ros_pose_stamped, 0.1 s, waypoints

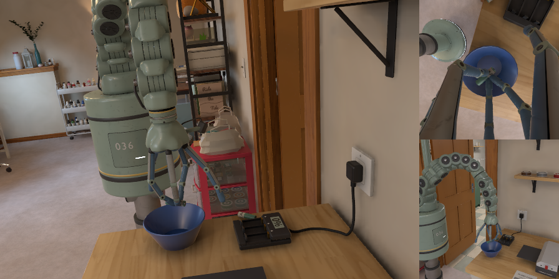R 462 150 104, 0 1 -100, 84 -54 -1, 5, tips 0 -11 190, 103 -33 189, 4 5 191, -5 7 191, -102 -33 189. Camera 1218 210 488, -95 4 -31, 8 99 -11
pose: {position: {x: 0.4618, y: 0.1497, z: 0.1035}, orientation: {x: -0.879, y: -0.477, z: -0.003, w: 0.005}}
gripper: {position: 0.0050}
thumb: {thumb_x: 0.0000, thumb_y: -0.0107, thumb_z: 0.1897}
index: {index_x: 0.1030, index_y: -0.0335, index_z: 0.1887}
middle: {middle_x: 0.0040, middle_y: 0.0055, middle_z: 0.1912}
ring: {ring_x: -0.0050, ring_y: 0.0069, ring_z: 0.1914}
little: {little_x: -0.1024, little_y: -0.0333, little_z: 0.1890}

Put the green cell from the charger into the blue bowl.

pose: {position: {x: 0.4615, y: 0.1434, z: 0.0951}, orientation: {x: -0.878, y: -0.479, z: -0.004, w: 0.003}}
gripper: {position: 0.0088}
thumb: {thumb_x: 0.0000, thumb_y: 0.0072, thumb_z: 0.1816}
index: {index_x: 0.1028, index_y: -0.0331, index_z: 0.1888}
middle: {middle_x: -0.0090, middle_y: -0.0115, middle_z: 0.1802}
ring: {ring_x: 0.0089, ring_y: -0.0080, ring_z: 0.1822}
little: {little_x: -0.1031, little_y: -0.0332, little_z: 0.1891}
